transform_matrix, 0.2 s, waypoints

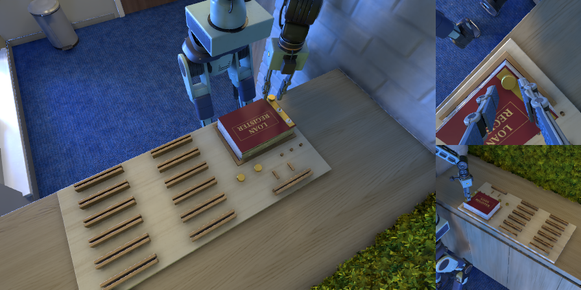R 366 -23 125, 0 0 -100, 49 87 0, 36. Base. Camera 716 -445 687, -41 26 -87, 49 87 3
matrix: -0.869 0.495 0.002 0.366 0.495 0.869 -0.002 -0.023 -0.003 -0.001 -1.000 0.125; gripper: 0.036
base: 0.000 0.000 0.000

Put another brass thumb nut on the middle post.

matrix: -0.896 0.444 0.002 0.398 0.444 0.896 -0.002 -0.053 -0.003 -0.001 -1.000 0.128
